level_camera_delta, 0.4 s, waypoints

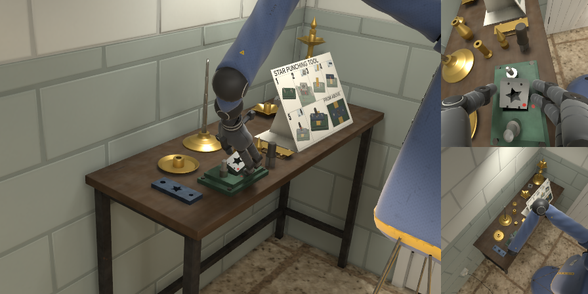R 98 670 1419, 19 83 53, 70 26 -66, 68, tips 0 -46 177, 15 45 178, -15 44 178. Base. Camera 741, 2 41 91, 100 -6 0

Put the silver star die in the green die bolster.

R499500500500500500453t500530493i500476496m500476496 B500500500
